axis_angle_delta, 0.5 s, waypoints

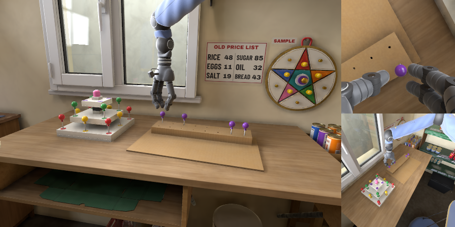R 836 -290 973, -1 1 -100, 64 77 1, 28, tips 0 -26 177, 15 24 178, -15 24 178. Base. Camera -103 -498 1196, 95 18 -26, 19 -98 2

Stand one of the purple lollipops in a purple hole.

position: 0.0 0.1 -3.5; thumb: 0.0 0.0 0.0; index: 0.0 0.1 0.0; middle: 0.0 0.0 0.0
base: 0.0 0.0 0.0
